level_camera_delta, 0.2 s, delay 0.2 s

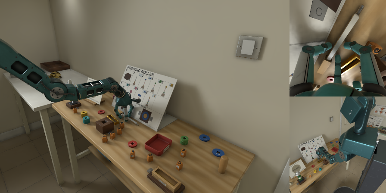R -109 554 928, 4 100 4, -71 6 -70, 38, tips 0 -28 152, 24 14 153, -24 14 153. Base. Camera 1351, 1 41 91, 100 -2 0

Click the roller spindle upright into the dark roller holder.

R500501500500500500470t500522494i489494500m511493500
